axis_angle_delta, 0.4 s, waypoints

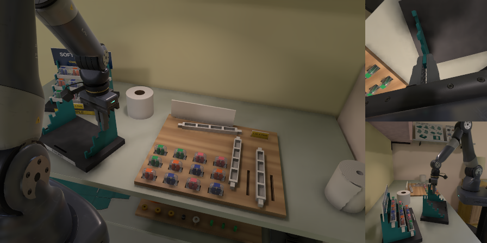R 393 146 845, 0 0 -100, 3 100 0, 6. Base. Camera -40 -365 1320, 72 39 -58, 50 -86 5

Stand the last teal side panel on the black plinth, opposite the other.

position: -0.1 -0.1 -0.7; rotation: -0.61 -0.78 -0.10 0.1; gripper: 0.5
base: 0.0 0.0 0.0
